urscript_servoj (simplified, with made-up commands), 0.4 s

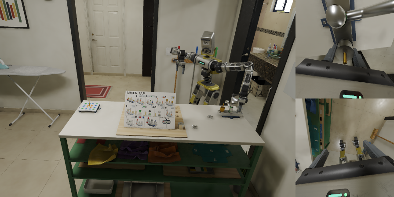R joints 108 13 -86 90 107 -97 79, 404 7 263, 0 0 -100, 0 -100 0, 110. L joints 54 119 -88 87 110 -62 -84, 142 661 74, 0 0 -100, -74 -68 0, 49. Torso joints 443. Base. Camera 1594 1726 927, -38 -81 -44, -91 41 3
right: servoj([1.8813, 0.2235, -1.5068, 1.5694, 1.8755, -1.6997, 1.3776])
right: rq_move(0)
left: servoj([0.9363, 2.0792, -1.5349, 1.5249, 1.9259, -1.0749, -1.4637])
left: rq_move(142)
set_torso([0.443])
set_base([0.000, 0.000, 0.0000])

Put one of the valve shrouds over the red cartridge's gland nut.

left: rq_move(108)
set_base([0.000, 0.000, -0.0001])
